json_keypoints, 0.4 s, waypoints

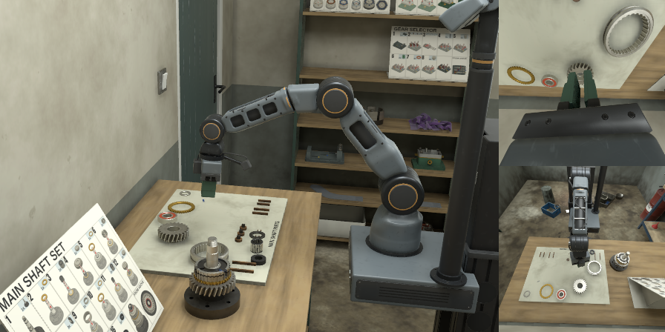R 593 13 167, 8 3 -100, -25 97 1, 11. Base. Camera 269 1510 793, 13 -93 -34, -99 -15 2
{"arm": {"points": [582.9, 9.3, 286.4, 596.6, -1.9, 166.7, 588.9, 27.7, 166.9]}, "base": [0.0, 0.0, 0.000]}

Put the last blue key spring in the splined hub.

{"arm": {"points": [606.6, -78.4, 270.8, 614.0, -98.9, 151.8, 627.1, -71.2, 151.8]}, "base": [0.1, 0.0, 0.000]}
